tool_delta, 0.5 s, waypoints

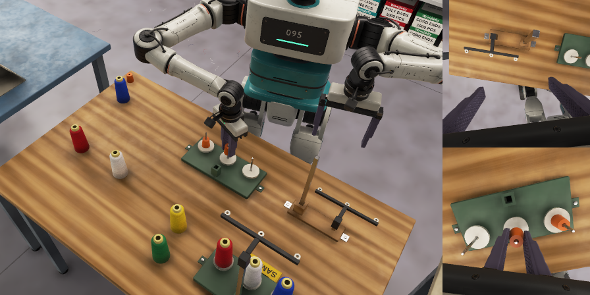R 58 1068 893, 2 100 2, -56 0 83, 27. L 363 858 775, 0 100 0, -95 0 30, 128. Base. Camera 1144, 2 76 64, 100 -3 0

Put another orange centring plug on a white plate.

R500500529500500500485 B500500500
